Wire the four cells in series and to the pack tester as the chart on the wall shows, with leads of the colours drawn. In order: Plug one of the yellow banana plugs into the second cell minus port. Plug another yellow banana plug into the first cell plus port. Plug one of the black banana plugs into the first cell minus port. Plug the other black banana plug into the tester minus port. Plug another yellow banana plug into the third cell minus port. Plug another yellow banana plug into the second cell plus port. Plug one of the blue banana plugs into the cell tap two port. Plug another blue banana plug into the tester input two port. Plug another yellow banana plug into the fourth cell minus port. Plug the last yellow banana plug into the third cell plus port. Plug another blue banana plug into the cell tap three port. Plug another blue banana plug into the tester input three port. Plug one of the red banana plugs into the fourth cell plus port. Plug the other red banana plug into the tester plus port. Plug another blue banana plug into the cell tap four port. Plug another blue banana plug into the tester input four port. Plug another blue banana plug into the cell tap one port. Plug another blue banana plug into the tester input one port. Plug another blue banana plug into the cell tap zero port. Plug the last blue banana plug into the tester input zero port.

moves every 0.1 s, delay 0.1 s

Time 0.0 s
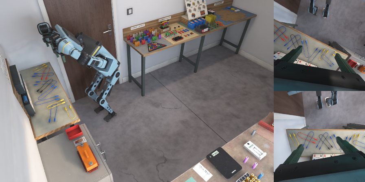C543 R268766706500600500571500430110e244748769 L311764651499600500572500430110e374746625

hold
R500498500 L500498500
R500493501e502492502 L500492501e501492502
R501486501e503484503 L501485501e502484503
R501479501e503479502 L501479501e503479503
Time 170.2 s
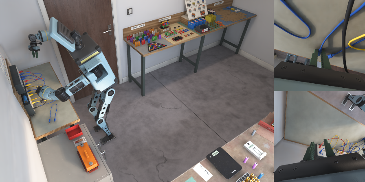C543 R212801718491597476594500465031e284757767 L288855609536586537429500570012e334788556

L501499501e506517504
L504494503e506509499
L511489507
L523484515
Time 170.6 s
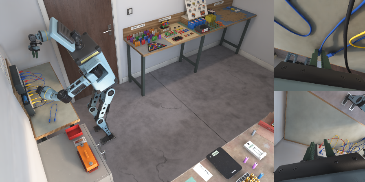C543 R211801718491597476594500465031e284758767 L289854610536586537429500570012e337794556

L534478521
L532465520
L521453515500499499500
L507445512500493499500e496478490
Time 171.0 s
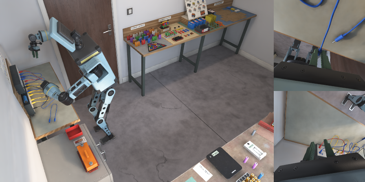C543 R212801718491597476594500465031e284758767 L301842618535586537429499570012e341794550

L498444511500486499500e495476491
L492442512501480499500e495476492
L490440514502476499500
L489438515504474498500
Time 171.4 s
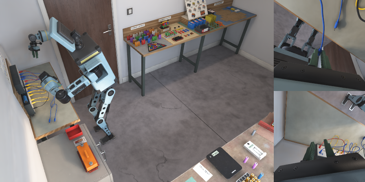C543 R211801718491597476594500465031e284758767 L300817623526586544414500552012e339784546

L488437514506473497500
L487436513507472498500
L486438512507473499500e498473494
L486437510508473499500e498470494
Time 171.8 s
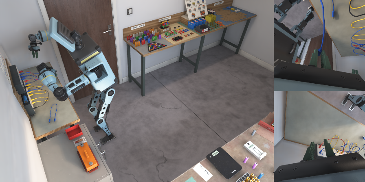C543 R211801718491597476594500465031e284758767 L294790629507581558401499514012e338775544

L485437508508473500500e499468495
L485437506508473501500e500467496
L485437502508473502500e502464496
L487438495508472502500
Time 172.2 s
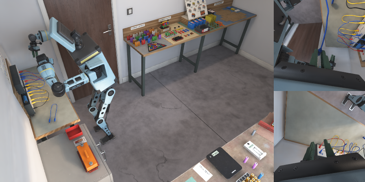C543 R211801718491597476594500465031e284758767 L288763632482574565403499474012e337761541

L488438487507469503500
L488446476505462503500
L487454467504453504500
L490472460502449503500
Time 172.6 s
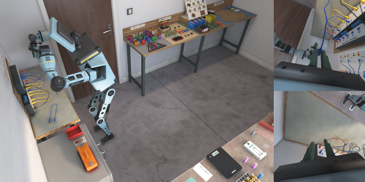C543 R211801718491597476594500465031e284758767 L283738624447566553429499430012e342744538

L494488456501447501500
L499504455500450500500
L504515456500455498500
L509531456500458496500e504487504
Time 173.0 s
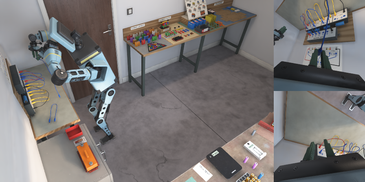C543 R212801718491597476594500465031e284758767 L281734606423564504495499400012e350727537

L513546458501460495500e501494503
L511556464504467494500e502500498
L505562473507476495500e499513493
L495561484511486497500e496529488
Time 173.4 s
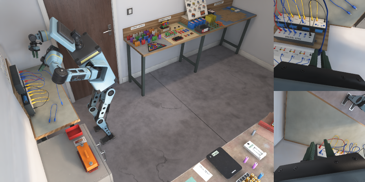C543 R212801718491597476594500465031e284758767 L285754590436570469546502411012e351724538

L485558494515495500500e496543484
L477560499519500503500e499557481
L471561502522502505500
L468561503523503506500
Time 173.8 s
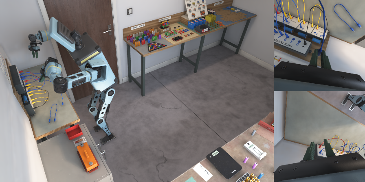C543 R211801718491597476594500465031e284758767 L278780587437576481552523418012e349741532

L467561503523503507500e512558489
L466560503522503508500e513556493
R500500500 L467559502522504508500e513555498
L471554502519503508500e512550502
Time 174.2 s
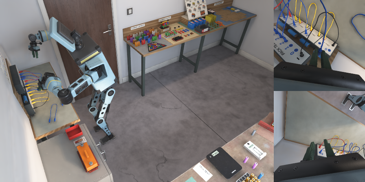C543 R212801718491597476594500465031e284757767 L264806588430571508546553428012e353766527

L476543500515501509500e509541505
L476533503510501507500
L470527506505501504500
L469519507
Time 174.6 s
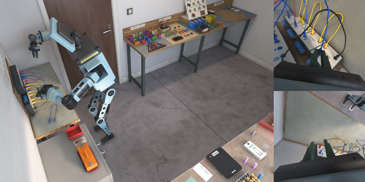C543 R212801718491597476594500465031e284758767 L253825589424561523538570439012e356784529

L477515506
L487508503
L495503500
L499500500
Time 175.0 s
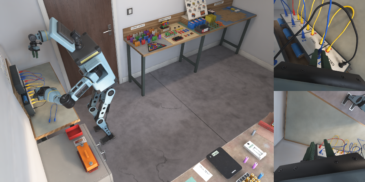C543 R211801718491597476594500465031e284758767 L245830591424561523538570439012e350788536

hold
hold
hold
L496502497501499500500
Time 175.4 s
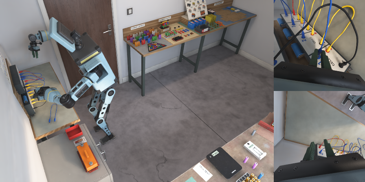C543 R211801718491597476594500465031e284758767 L244830591424561523538570439012e350788536

L493503494
L493503495
L495502497
L497502499
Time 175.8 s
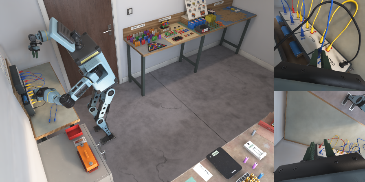C543 R211801718491597476594500465031e284758767 L242831589424561523538571440012e349788537

L497501499
L496501498
L495500497
L491500494500499501500
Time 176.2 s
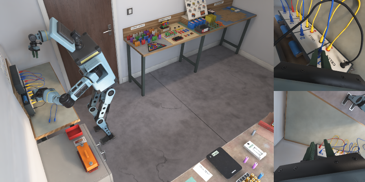C543 R212801718491597476594500465031e284758767 L241832588424560523538571440012e348788537

L487500491e494494504
L485500490499499501500
L485499490
L488499492
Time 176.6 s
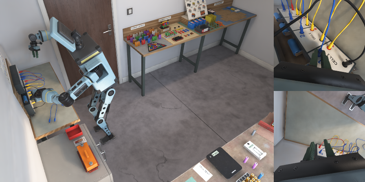C543 R212801718491597476594500465031e284757767 L238832587424561523538571440012e346786538

hold
L494500495
L498500498500499501500
L499500499
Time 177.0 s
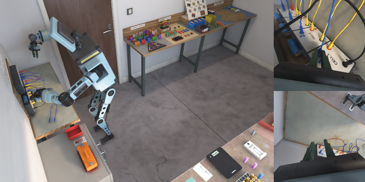C543 R212801718491597476594500465031e284758767 L238832587424561523538571440012e346785538

hold
hold
L499500499500499501511
hold
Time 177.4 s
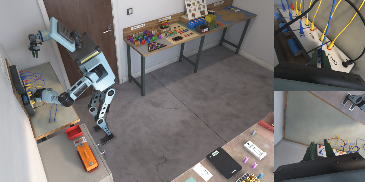C543 R212801718491597476594500465031e284758767 L238832587424560523538571440012e347786538

hold
hold
hold
hold
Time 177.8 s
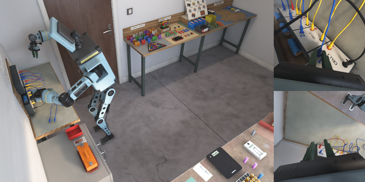C543 R211801718491597476594500465031e284758767 L238832587423560523538571441023e347786538

R501500498 L502499500
R508502489500497501500 L511492498
R516503477499494501500 L523486493499501499500
R525504466497491501500 L535484484497505496500e523479472
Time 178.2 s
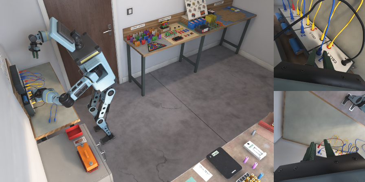C543 R214802715491596475595501468031e284758767 L241830586423560523538571441023e348786537

R531506457496489500500 L544484475494509494507e528468467
R535508451496488500500 L550485468492512492500e535462466
R537508448496487501500 L553486465491513491500e539463469
R539507447496486501500 L554486463490514491500e542466474
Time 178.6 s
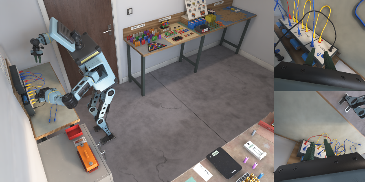C543 R227804696494595469599501484031e284758767 L260823575432569526535561429030e360775524

R539508446496486500500 L555487462489514490500e543472479
R538507446495486499500 L554485461489514491500e545475483
R539510447495486499500 L555487461489514491500e546479486
R539510447495486499500 L555486460488514491500e546482490
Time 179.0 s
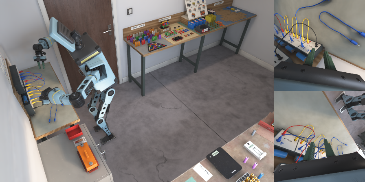C543 R243808673501593463600500505031e279760763 L283817559447581526527545415030e379763514

R539512447496487499500 L555486460488514492500e546486494
R539513447496487499500 L554484459488514493500e546488497
R538516448496487499500 L553486460488513493500e545491499
R538518449495486499500e477516459 L554486459487513493500e545493502
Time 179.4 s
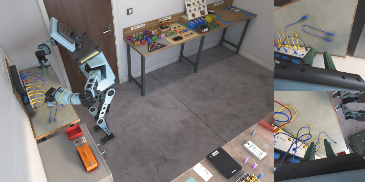C543 R260813650510590459597500524031e268765750 L306810542461590520512527404030e399756511

R537518450495487499500 L553486460487512494500
R538518449496487499500 L549485462487511495500
R538522450496487498500 L544488466489510495500
R537521450496487498500 L535489472491508496500
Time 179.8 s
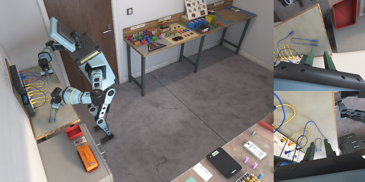C543 R277822628520588456590500543031e259774731 L328804526470595508498508400030e419755513

R536521451496487498500e494520446 L525493479493506497500
R537522451496487498500e498519445 L513496488
R536522452497488498500e503520446 L505498495
R533524457497489498500e508521451
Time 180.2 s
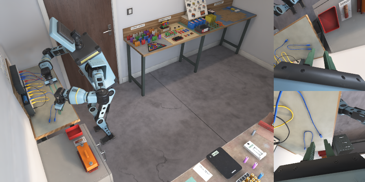C543 R292831606532584457580500560031e256783708 L337802518474596503490500400030e428755515

R528524464497491498500e510519460 L500500500500500500500
R519526476
R510525488
R503515496500500500500
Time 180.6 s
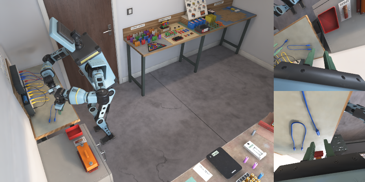C543 R303842593538583458573500568031e260791690 L337802518474597503490500400030e428755515

hold
R499500500
hold
R500501500
R501508497499499500500
R503516494499497500500
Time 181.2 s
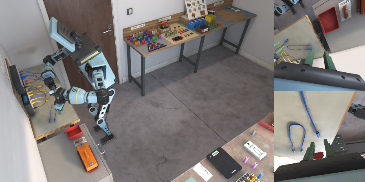C543 R303845592538583458573500568031e261794689 L337802518474596503490500400030e428755515

R503520494
R503520496500498500500
R501517498
R500513500
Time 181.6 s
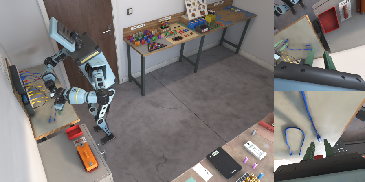C543 R305852590540582459571501571031e264797686 L337802518474597503490500400030e428755515

R500507500
hold
R500503500500500500470
hold
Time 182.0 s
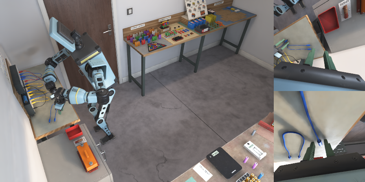C543 R304855590540582459571501571031e265799686 L337802518474596503490500400030e428755515

hold
hold
hold
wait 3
R499489499
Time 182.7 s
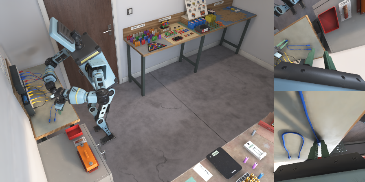C543 R305855590541582459570500571012e265799686 L337802518474596503490500400030e428755515

R499473499
R497456500500502500500e488477502
R492448504500504500500
R478446509500510500500
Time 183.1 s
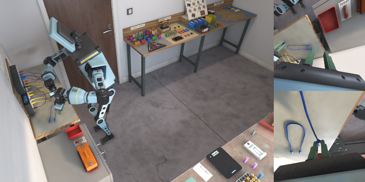C543 R304842590539582458572501569012e260791687 L337802518474596503490500400030e428755515

R465449513500516500500
R455454517500521499500
R450458518500524499500
R447460519500528500500e493474534
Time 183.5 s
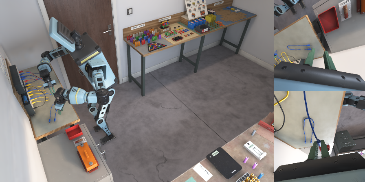C543 R288821596527582449587501549012e255781701 L337802518474596503490500400030e428755515

R446461519500531500500e495473531
R446462520501537500500
R447464520501542500500
R448465519500545500500
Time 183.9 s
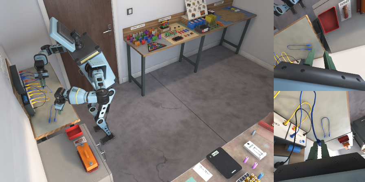C543 R268806604505582443600500509012e254772710 L337802518474596503490500400030e428755515

R451467519500546500500
R452471519500546500500
R453475519500545500500e497482490
R457491514500538500500e498488488
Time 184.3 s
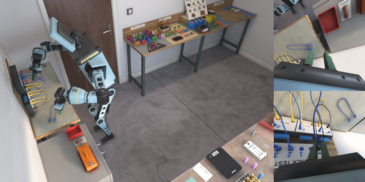C543 R246791612468582452583500445012e253765713 L337802518474596503490500400030e428755515

R463507508500529500500
R475519501500516500500
R486525497
R494516496500501500500
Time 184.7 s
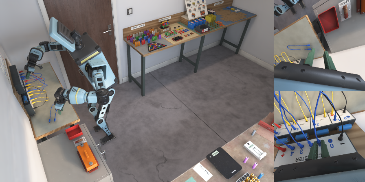C543 R230794616452582470552499415012e253764708 L337802518474597503490500400030e428755515

R499506499
R501501500
hold
hold
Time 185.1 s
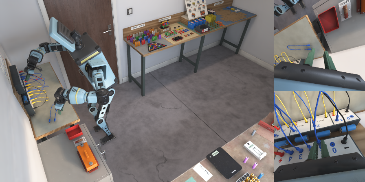C543 R230797616451582470552499415012e253765708 L337802518474596503490500400030e428755515

R497501497501500500500
R495502495
R494502495
R495502497
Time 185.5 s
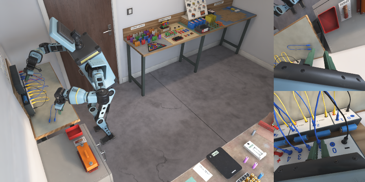C543 R228797614451582471552500415012e253765706 L337802518474596503490500400030e428755515

R497502498
R497501499
R497500498
R495500496
